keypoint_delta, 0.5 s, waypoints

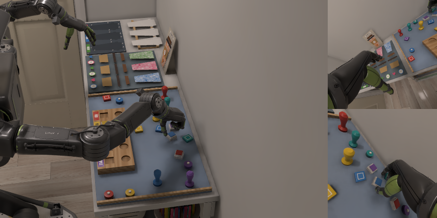R 45 1198 1373, 1 100 0, 83 -1 56, 26, tips 15 18 124, 15 76 126, 6 43 74, -10 40 66, -21 39 60. L -343 1016 1706, 1 100 0, -95 1 -30, 96, tips 15 12 123, 21 -106 124, 4 -106 125, -13 -107 122, -28 -104 102. Base. Camera 2046, 1 62 78, 100 -1 0

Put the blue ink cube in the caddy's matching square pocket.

R501520499503500503495501498t500500500i500500500m500500500r500500500l500500500 L500500500500500500500500500 B500500500
